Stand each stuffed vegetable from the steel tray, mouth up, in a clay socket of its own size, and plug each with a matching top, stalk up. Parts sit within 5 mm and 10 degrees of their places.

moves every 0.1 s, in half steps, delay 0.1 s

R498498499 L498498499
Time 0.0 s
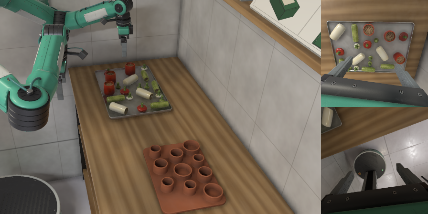C535 R417686540499600500514500401110e420640448 L467695647501600500487500599110e387677679

B502497498
B506490493
B512480486
B518471479
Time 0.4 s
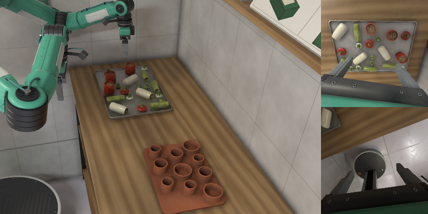C535 R419686535500600499512499401110e421640441 L472695641501600500489501599110e392677673

B523462472
B526455467
B529449463
B531445461
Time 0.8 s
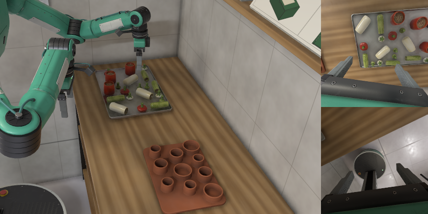C535 R430686506499600500502500400110e421640414 L493695607501600500499500600110e416677647

B532444460
B532445460
B531447462
B529449464
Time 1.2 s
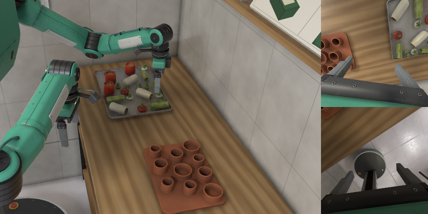C535 R439686470499600500490500400110e419640380 L513695562501600500511500599110e442677612

B526455468
B522463473
B517472479
B511482486
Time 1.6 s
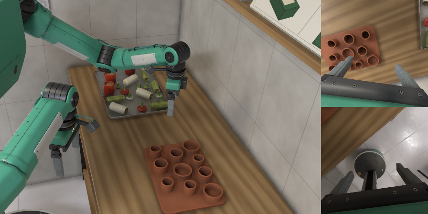C535 R442687443499600501482501402110e415640356 L524695529501600500519499598110e457677586

B505492493
hold
hold
hold
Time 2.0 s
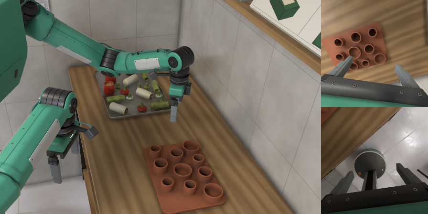C535 R442686442499600500481500402110e414640353 L525695527501600500520500598110e459677583

hold
hold
R498506500e500508500 L498506500e502506498
R496518502e500522500 L496518502e502520498
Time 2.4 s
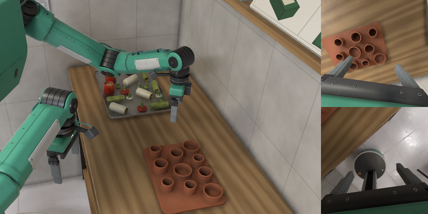C535 R442687441499600500481500402110e414641353 L525696526501600500520500598110e459677582

R496534504e500536500 L496534504e502534498
R498546502e500544500 L498546502e500542498
R500550500e498546500 L500550500e500542498
R498544500e500544500 L498544500e502540496
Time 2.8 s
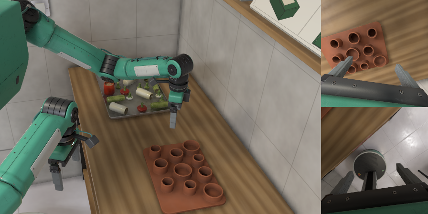C535 R442697441499600500481500402110e414649353 L525706526501600500520500598110e458686583

R496538500e500540500 L496538500e502540496
R496536500e500540500 L496536500e502538496
R498536500e500540500 L498536500e504536496
R498526502e504534500 L498526500e506534496
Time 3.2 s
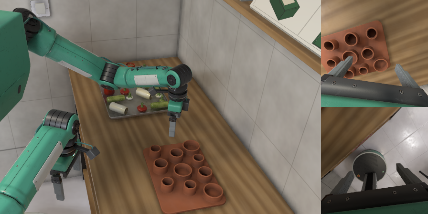C535 R442705441499600500481500402110e414658353 L525714526501600500520500598110e458695582

R498510502e504518500 Le506520496
R498500500
R498498500
hold
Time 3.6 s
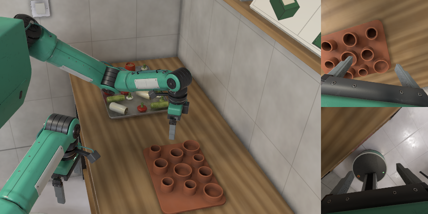C535 R442707441499600500481500402110e414660353 L525716526501600500520500598110e459698582

hold
E502500
E519498
E548494
E581489
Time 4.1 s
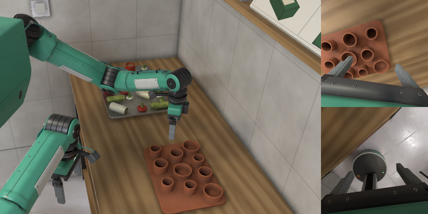C535 R442707441499600500481500402110e414660353 L525716526501600500520500598110e459698582

E605486
E610486
E596488
E563492
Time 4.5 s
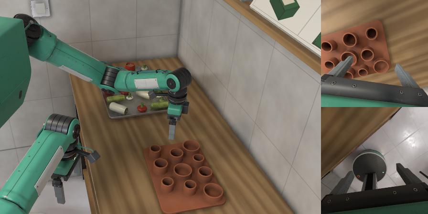C535 R442707441499600500481500402110e414660353 L525716526501600500520500598110e459698582

hold
hold
hold
hold
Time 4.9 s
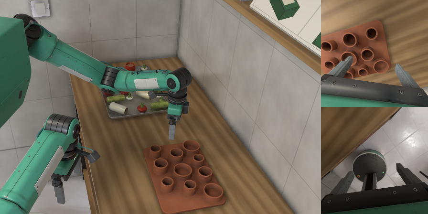C535 R442707441499600500481500402110e414660353 L525716526501600500520500598110e459698582

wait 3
L499500502
L504500501499500497500
L511500498500500493500
L518502498500500488500
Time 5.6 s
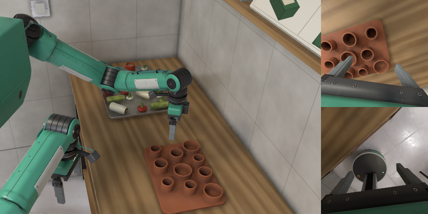C535 R442707441499600500481500402110e414660353 L526716526502600500520500598110e459697582

L527502499500502486500e507492504
L535502497500502481500e507488507
L543502497501502477500e506488506
L548502496501504472500e506490506
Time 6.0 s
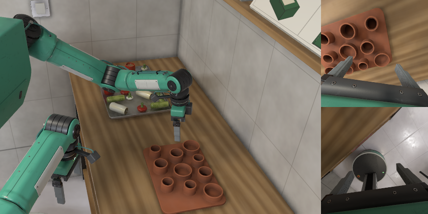C535 R442707441499600500481500402110e414660353 L533717525514599500521497598110e460696584

L555500495501506469500e506490506
L563496495503508466500e507488507
L570490495503510462500e508484510
L573484495504514457500e507484512
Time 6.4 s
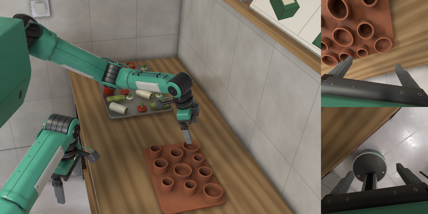C535 R442707441499600500481500402110e414661353 L546717524537593501524490596110e461693586

L574478493506518454500e506484513
L573472490507520452500e506482513
L573466488508524451500e507480514
L569462483512530448500e506480516
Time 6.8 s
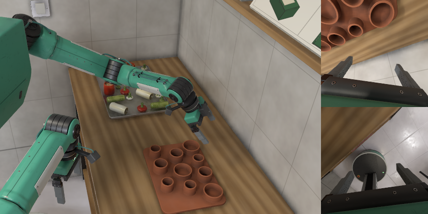C535 R442707441499600500481500402110e414660353 L563712522566575498531475592110e462689589

L559458479515534448500e504482517
L549454472517538449500e504480517
L537454465518542450500e505480518
L524460459520546451500e505480518
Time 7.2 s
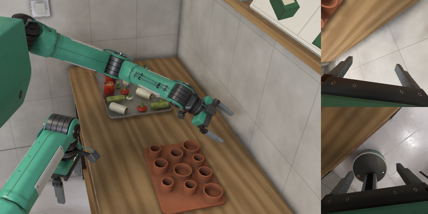C535 R442707441499600500481500402110e414661353 L575703517587547485540451578110e463684594

L510468452524552451500e502478518
L494474451525556454500e502476518
L478484450527558458500e502476518
L467494452530560462500e505472518
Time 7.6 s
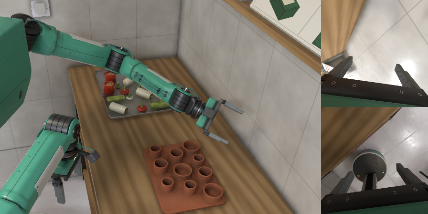C535 R442707441499600500481500402110e414660353 L576698506587522456544424549110e463679598

L458500458530560465500e510462518
L451506473531562470500
L447516489536562478500
L446524510538560486500
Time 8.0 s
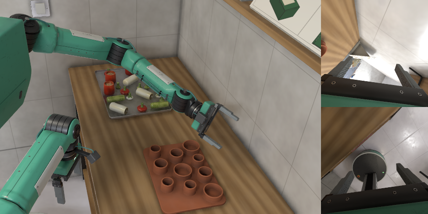C535 R442707441499600500481500402110e414661353 L567699499564517426536407510110e465670603

L442538531543558492500e511442517
L442550556548554500500e506448516
L443560577549550508500
L443562602552544512500
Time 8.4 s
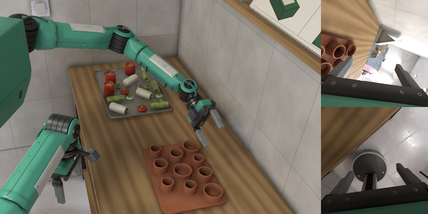C535 R442707441499600500481500402110e414661353 L556709507531542415528410465110e466658608

L445558622554538516500
L447550637555532522500
L448540650556528524500e497462512
L450528654555522526500
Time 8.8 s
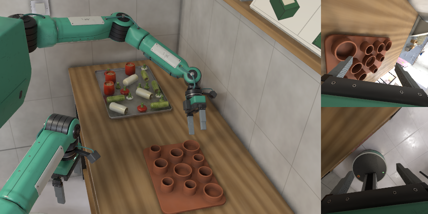C535 R442707441499600500481500402110e414660353 L544721535503575434523435427110e464648613

L450518658554516528500
L451506656551512528500
L453494649549508527500
L455482638546504525500
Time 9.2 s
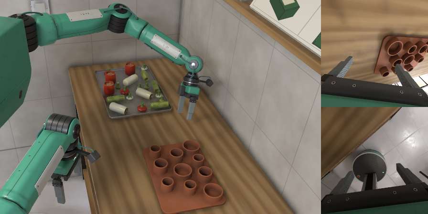C535 R442707442499600500481500402110e414660353 L534725569480593468524473407110e462640617

L457476625540502523500
L460472613535500523500
L463470600534498522500
L468470582530498517500
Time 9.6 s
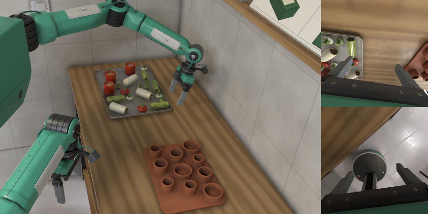C535 R442707442499600500481500402110e414660353 L526720596464593495525504403110e460636620

L472470568525498514500
L476476551518498512500
L482480536513498509500
L487486523508498505500
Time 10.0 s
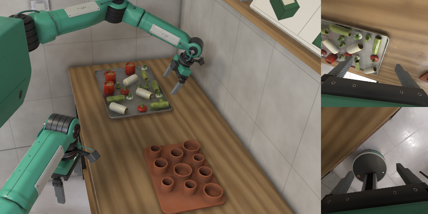C535 R442707442499600500481500402110e414660353 L521715610455589509526522406110e459634621

L492492512505498503500
hold
hold
hold
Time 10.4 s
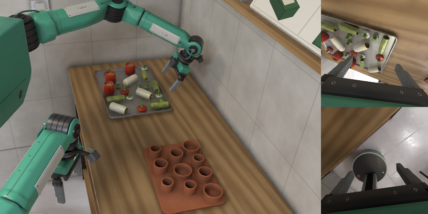C535 R442707442499600500481500402110e414660353 L520714612453587511526526407110e459633621

hold
L497496498
L495494497
L495494497
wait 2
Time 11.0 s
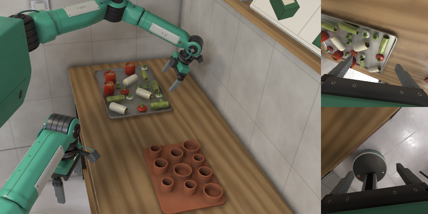C535 R442707442499600500481500402110e414660353 L519714612453587511526526407110e458633621

L498528496501500498466
L498560496501500498460
L498570499500502500460
L498564499498502499462
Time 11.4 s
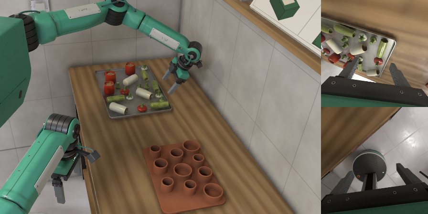C535 R442707442499600500481500402110e414660353 L519724612453587512526526407062e460638619

L497538498
L497510498
L497496498
hold
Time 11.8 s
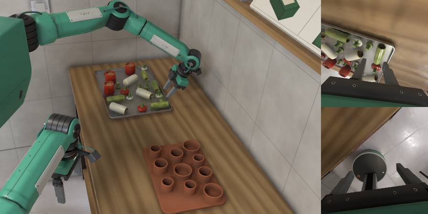C535 R442707442499600500481500402110e414660353 L519730611453588511525525407042e461641618

L497500498500500500497
L498516489
L496536481
L493554488503500499500
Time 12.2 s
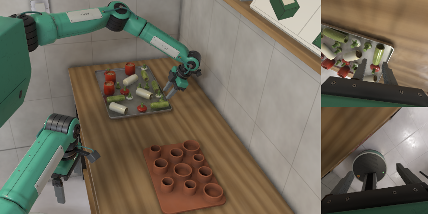C535 R442707442499600500481500402110e414660353 L519734609453588511525525407039e462643617

L492560502e515532477
L493550507500500500500e515528477
L496534507
L497516505
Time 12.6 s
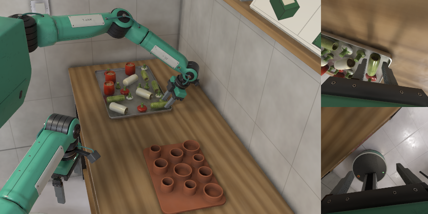C535 R442707442499600500481500402110e414661353 L518745611453587512525526407039e464649613

L496504499
hold
hold
L498496499500500500485
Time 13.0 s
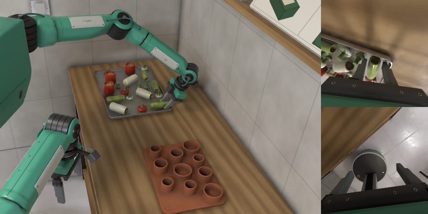C535 R442707442499600500481500402110e414661353 L518746611453588512525526407039e464649613

hold
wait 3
L498498499501500498495
hold
hold
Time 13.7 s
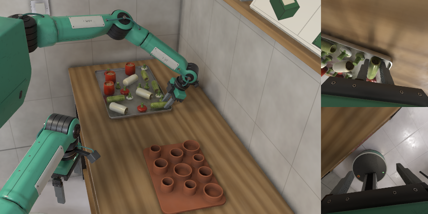C535 R442707442499600500481500402110e414661353 L518746611453588512525526407027e464649613

hold
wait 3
L498472499
L498444496
L498412484501500496500
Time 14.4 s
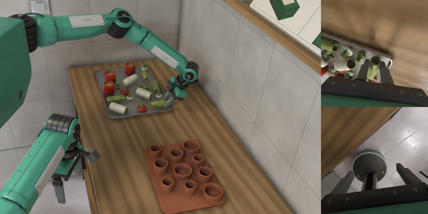C535 R442707442499600500481500402110e414661353 L519741610454588512525526407027e463645615

L502396468502500489500
L508408433504500479500
L512436401508502469500
L516464379508502462500
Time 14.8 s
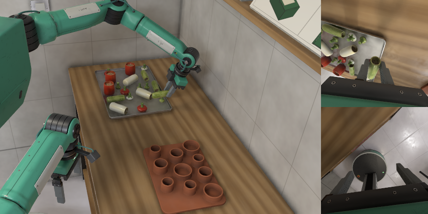C535 R442707442499600500481500402110e414661353 L521722597469594516529525408027e458633621

L518484373507502459500e516474479
L519492372506504458500e527478465
L519492372506506458500e534484455
L517492371507506457500e535484449
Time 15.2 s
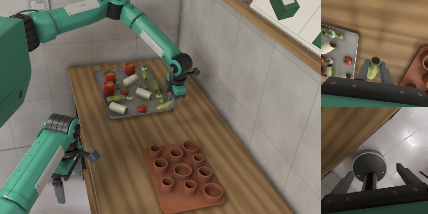C535 R442707441499600500481500402110e414660353 L525720569500598522533520408027e463628616

L517490368505506456500e541486436
L519490369505506456500
L519490369505506456500
L517488371505508456500
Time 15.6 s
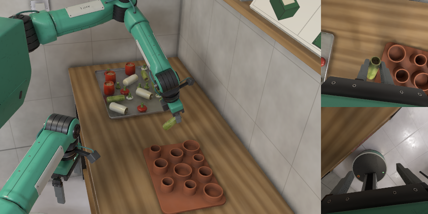C535 R442707441499600500481500402110e414661353 L530718541533591525535513407027e472626600

L516488369505508456500e545506394
L517486371505508456500e541504381
L517486371507510457500
L516486372507510457500
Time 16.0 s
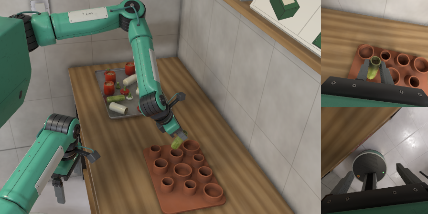C535 R442707441499600500481500402110e414661353 L534716511563574525531506405027e481627575

L516484372505510456500e517524371
L515484374506512458500e509526370
L514488380506512461500e500530376
L509508417504508472500
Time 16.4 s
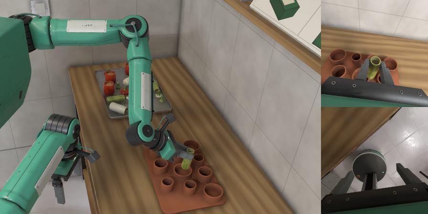C535 R442707441499600500481500402110e414660353 L538713483584550522524501403027e483633548

L504526453502504482500
L503520485501502491500
hold
hold
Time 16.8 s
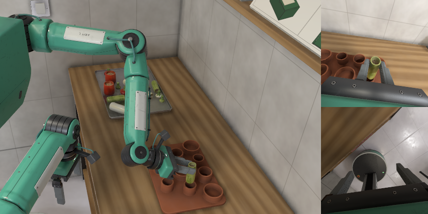C535 R442707441499600500481500402110e414660353 L538717476589542520522500403027e482638540

hold
hold
hold
L499498504
L500498507
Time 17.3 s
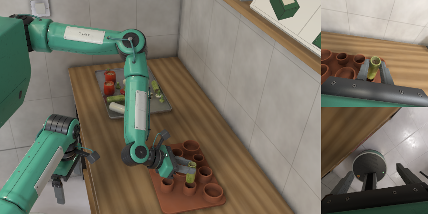C535 R442707441499600500481500402110e414660353 L538717477588542520522500403027e482638540

hold
hold
hold
L499514504496500499500
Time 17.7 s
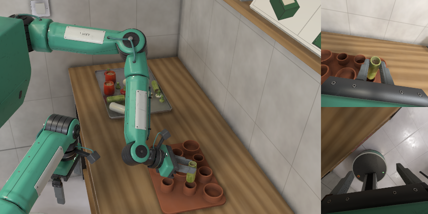C535 R442707441499600500481500402110e414660353 L539717477588542520522500403027e482638541

L502528508
L500530507496500499500
L498528503
L498526503
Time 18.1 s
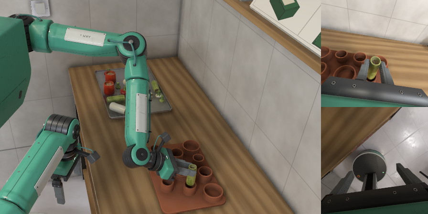C535 R442707441499600500481500402110e414660353 L539722478588543519522497403027e482643541

L497526501
L499524502
L499522502
L498514503
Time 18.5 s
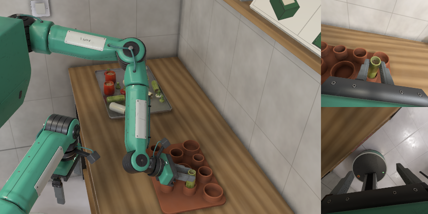C535 R442707441499600500481500402110e414660353 L539729478588543519522497403027e482647540

L498504503500500500518
hold
hold
hold
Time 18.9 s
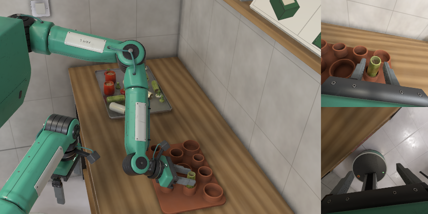C535 R442707441499600500481500402110e414660353 L539730478588543519522497403045e482648540

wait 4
L497498501
hold
hold
hold
L498472503e502480497
L496446507
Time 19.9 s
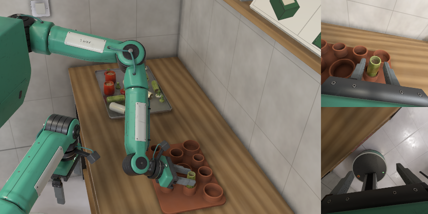C535 R442707441499600500481500402110e414660353 L539730478588543519522497403045e482646540

L492422523497504508500
L487418549496508517500
L479444584493512529500e502426621
L468486611492516538503e491444649
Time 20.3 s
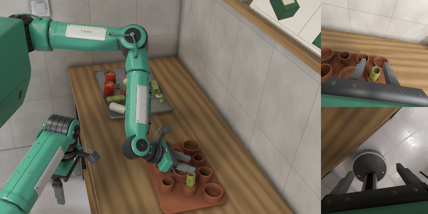C535 R442707441499600500481500402110e414660353 L537714485585550515518497402045e483631557

L464510625493520543500e477456659
L463520624495520544500e465486661
L462522621495520544500e451514664
L463524624497520546503e441516650
